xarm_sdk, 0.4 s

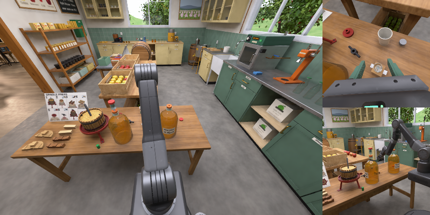R 701 112 176, 54 32 -78, 51 -86 -1, 65. Base. Camera -81 -4 843, 78 -4 -62, -5 -100 0
arm.set_servo_cartesian([700.6, 111.7, 175.9, -179.4, -38.7, 30.0])
arm.set_gripper_position(506)
base.move(0.0, 0.0, 0.0)

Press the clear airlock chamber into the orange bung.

arm.set_servo_cartesian([700.2, 115.6, 160.6, -180.3, -38.8, 30.5])
base.move(0.0, -0.1, 0.0)
